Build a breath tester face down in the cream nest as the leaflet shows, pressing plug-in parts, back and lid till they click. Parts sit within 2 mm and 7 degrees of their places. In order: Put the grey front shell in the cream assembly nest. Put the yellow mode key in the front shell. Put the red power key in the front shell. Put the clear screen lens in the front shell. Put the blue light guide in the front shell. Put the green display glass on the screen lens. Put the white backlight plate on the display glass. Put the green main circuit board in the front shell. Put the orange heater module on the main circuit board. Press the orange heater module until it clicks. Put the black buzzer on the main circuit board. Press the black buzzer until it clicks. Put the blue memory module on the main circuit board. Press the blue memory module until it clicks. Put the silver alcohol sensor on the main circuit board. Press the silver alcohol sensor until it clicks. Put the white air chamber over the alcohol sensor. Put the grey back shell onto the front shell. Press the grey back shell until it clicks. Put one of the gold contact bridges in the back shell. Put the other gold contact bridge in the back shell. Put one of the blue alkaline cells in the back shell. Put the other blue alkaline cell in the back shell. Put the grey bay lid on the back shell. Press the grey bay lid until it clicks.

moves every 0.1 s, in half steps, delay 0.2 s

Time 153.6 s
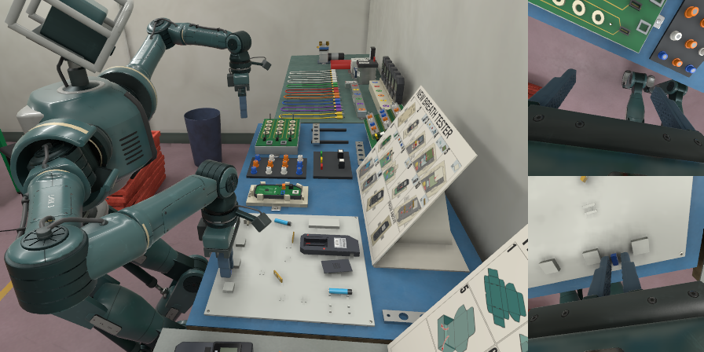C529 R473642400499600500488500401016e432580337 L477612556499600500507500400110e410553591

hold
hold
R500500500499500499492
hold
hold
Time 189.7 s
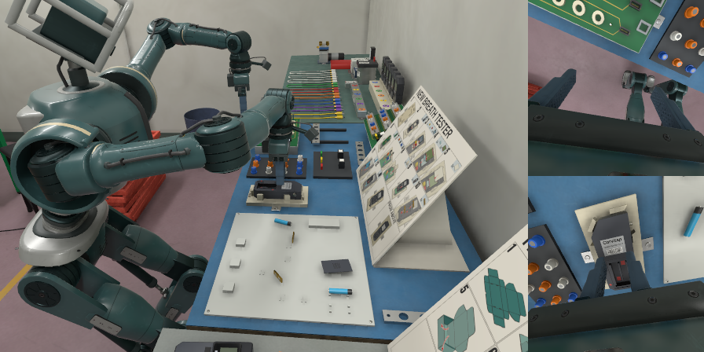C529 R503633476500600500489500401030e477573404 L477612556499600500507500400110e410553591

R509492426500570500500e489482438
R509496415500578500500
R509498410500580500500
R510502405500580500500
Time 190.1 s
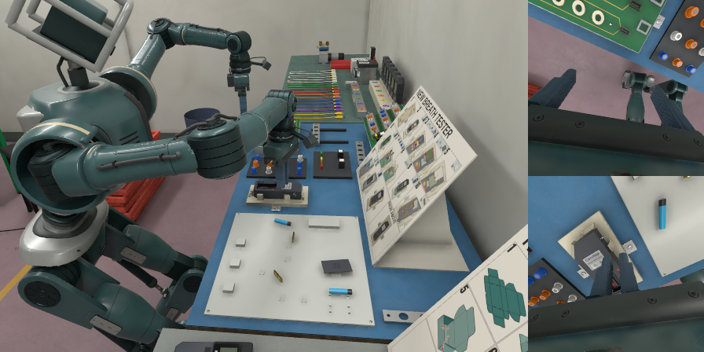C529 R504631464500600500451500413012e476570394 L477612556499600500507500400110e410553591

R510506405500580500500
R510510411499580501500
R509514418499576501500
R507522431500568500500e475502455
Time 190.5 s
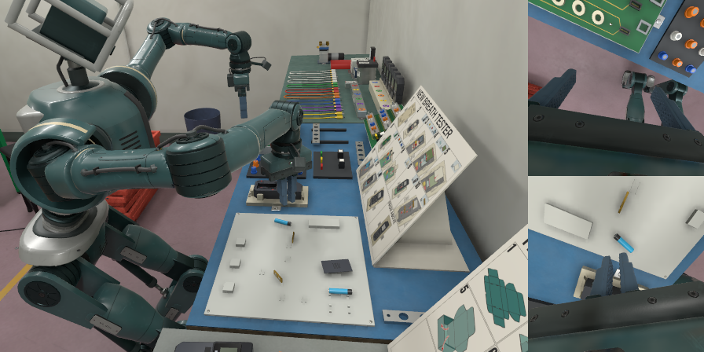C529 R506631443500600500410500457012e470569377 L477612556499600500507500400110e410553591

R506526446500556500500
R503526469500534500500
R501526487500516500500
R501516496
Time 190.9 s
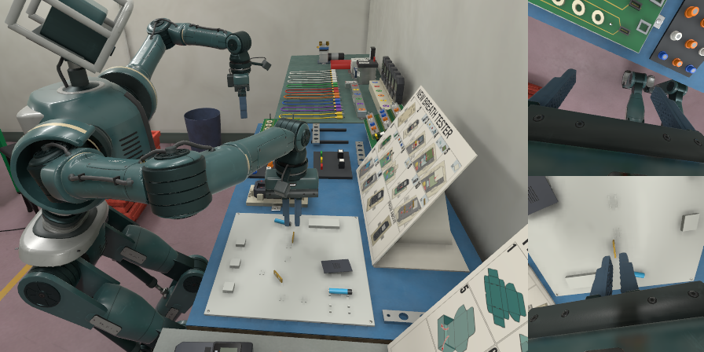C529 R508635428500600500400500508012e465570366 L477612556499600500507500400110e410553591

hold
R500500500
hold
R500502503
R501510510
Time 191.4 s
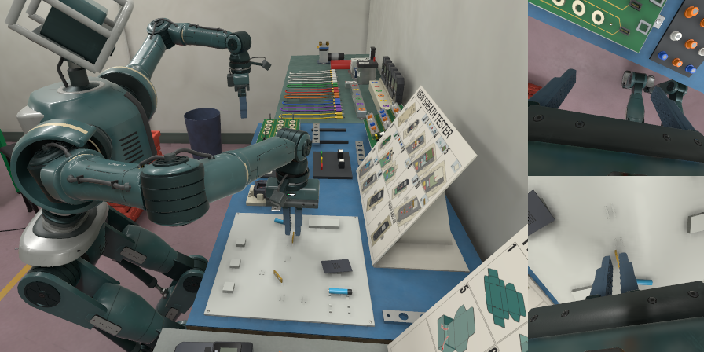C529 R508639426500600500401500515012e464572365 L477612556499600500507500400110e410553591

R501520516
R500520511
R499514504
R500508500
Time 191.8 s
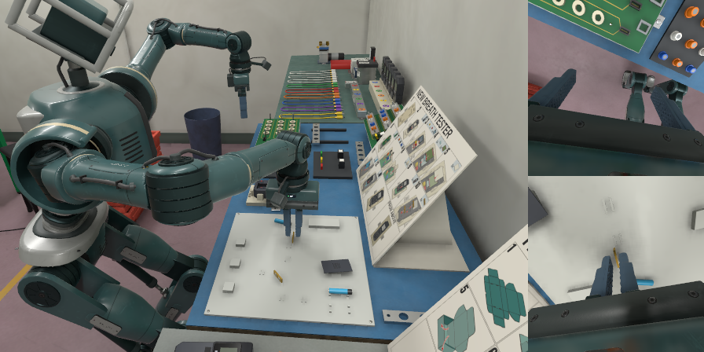C529 R508642428500600500401500515012e466573367 L477612556499600500507500400110e410553591

R500506500
R500504500
hold
hold
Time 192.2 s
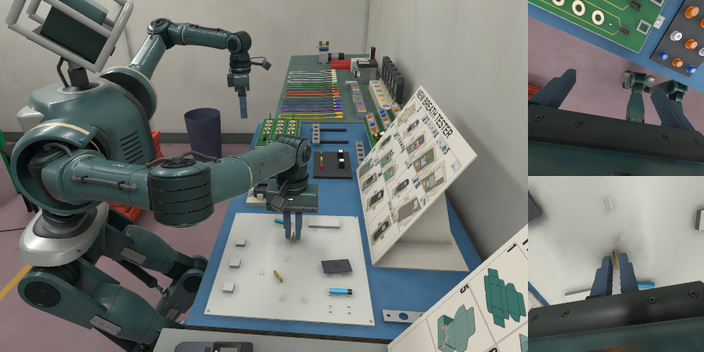C529 R508643429500600500401500515012e466574367 L477612556499600500507500400110e410553591

R500500500500500500488
hold
hold
hold
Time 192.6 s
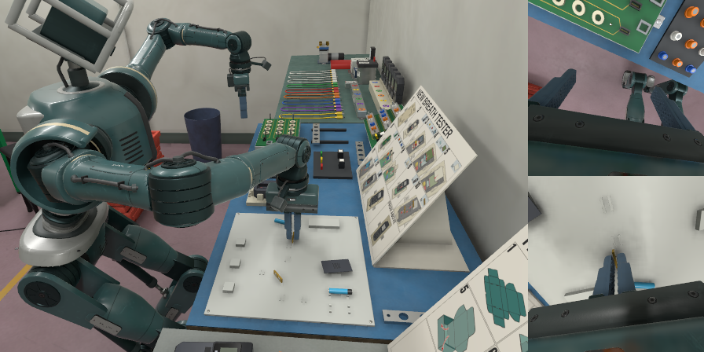C529 R508643429500600500401500515003e466574367 L477612556499600500507500400110e410553591

hold
hold
R500484500
R499466504
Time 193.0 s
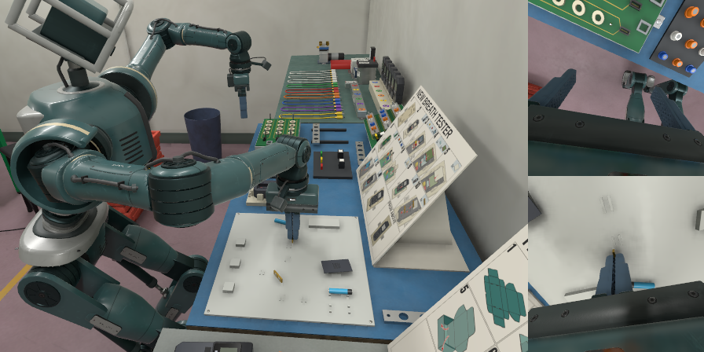C529 R508643429500600500401500515002e466574367 L477612556499600500507500400110e410553591

R496454524
R491454548
R486464574499498501500
R483474596
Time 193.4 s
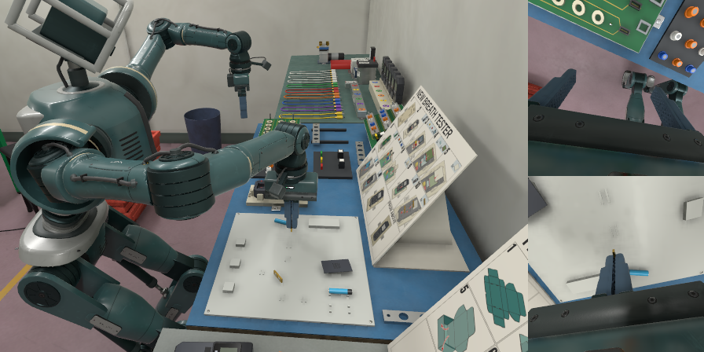C529 R508636432500600500401500515002e466571368 L477612556499600500507500400110e410553591

R481484606500498503500e530484581
R480490607501496501500e527486586
R480498599
R483502588501498501500
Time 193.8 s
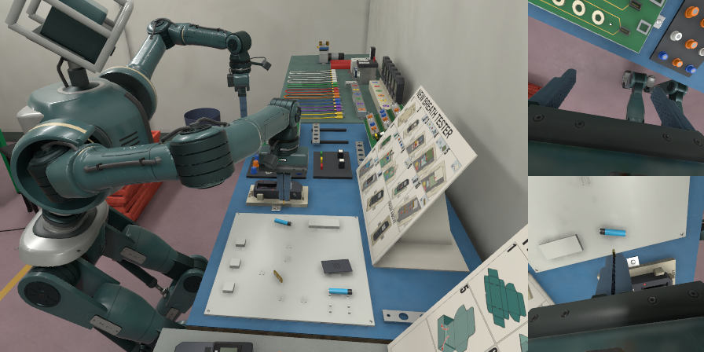C529 R504631453498600499401498513002e472567383 L477612556499600500507500400110e410553591

R486506574
R489508559
R493512541
R496516524500498500500
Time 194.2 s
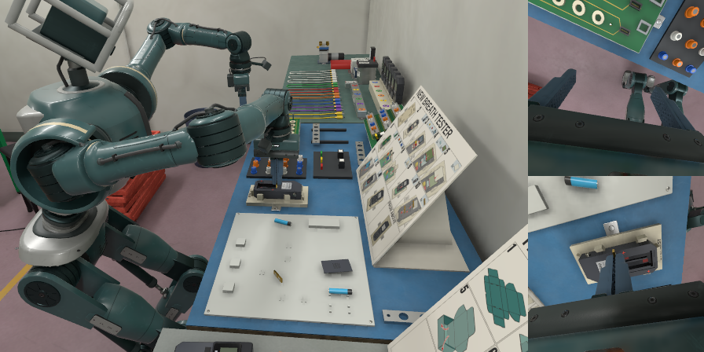C529 R500631471497600500401498512002e476567399 L477612556499600500507500400110e410553591

R499514510
R500508503
hold
hold
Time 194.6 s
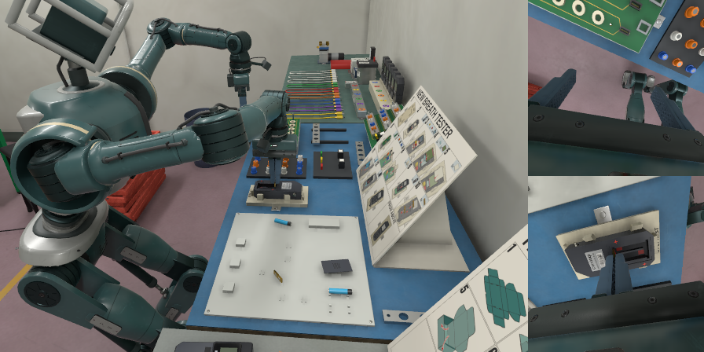C529 R499634476498600500401498511002e477569405 L477612556499600500507500400110e410553591

hold
R501502499
R501506499
R501508499
R500508500
R500508500
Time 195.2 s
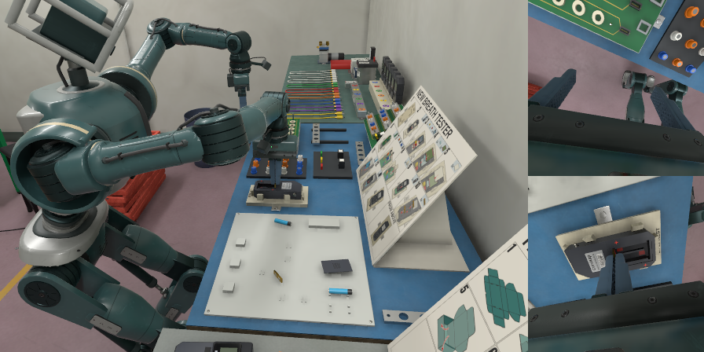C529 R499635476498600500401498511002e477570405 L477612556499600500507500400110e410553591

R500506500
R500504500
hold
hold
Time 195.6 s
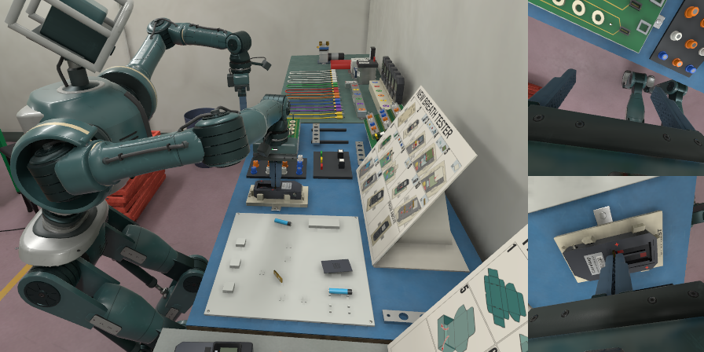C529 R499637476498600500401498511002e477570405 L477612556499600500507500400110e410553591

R500500500500500500510
R500500500500500500507
R500500500
R500496500
